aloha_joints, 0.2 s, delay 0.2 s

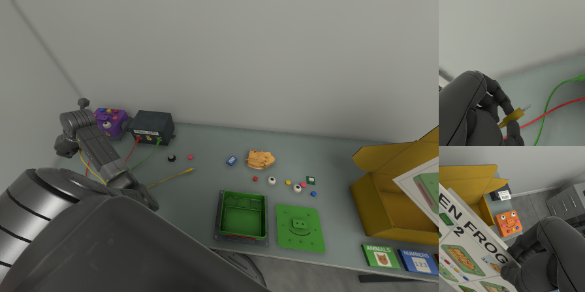R joints 161 67 -114 98 -80 115 -125, 318 -406 571, -19 11 -97, 84 -49 -23, 0, tips 16 40 124, 21 53 125, 3 51 124, -13 49 122, -27 51 108. L joints 14 16 68 99 -35 -87 54, 149 710 104, 13 15 -98, 63 -77 -4, 1, tips 18 -35 106, 19 -57 107, 6 -45 63, -10 -43 56, -22 -42 51. Torso joints 379. Base. Head 30 52. Camera 56 37 664, 53 31 -79, 50 -87 0
[0.249, 0.276, 1.181, 1.726, -0.606, -1.520, 0.950, 0.01, 0.018, -0.035, 0.106, 0.019, -0.057, 0.107, 0.006, -0.045, 0.063, -0.010, -0.043, 0.056, -0.022, -0.042, 0.051, 2.809, 1.174, -1.987, 1.715, -1.388, 2.015, -2.188, 0.00, 0.016, 0.040, 0.124, 0.021, 0.053, 0.125, 0.003, 0.051, 0.124, -0.013, 0.049, 0.122, -0.027, 0.051, 0.108, 0.379, 0.000, 0.000, 0.000, 0.524, 0.907]

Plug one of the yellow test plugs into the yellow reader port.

[0.255, 0.326, 1.099, 1.432, -0.509, -1.244, 0.945, 0.00, 0.020, -0.046, 0.100, 0.021, -0.045, 0.100, 0.006, -0.045, 0.063, -0.011, -0.042, 0.056, -0.022, -0.042, 0.051, 2.809, 1.171, -1.986, 1.710, -1.387, 2.017, -2.189, 0.00, 0.016, 0.071, 0.108, 0.019, 0.030, 0.113, 0.004, 0.044, 0.120, -0.012, 0.045, 0.120, -0.028, 0.051, 0.108, 0.378, 0.000, 0.000, 0.000, 0.525, 0.907]
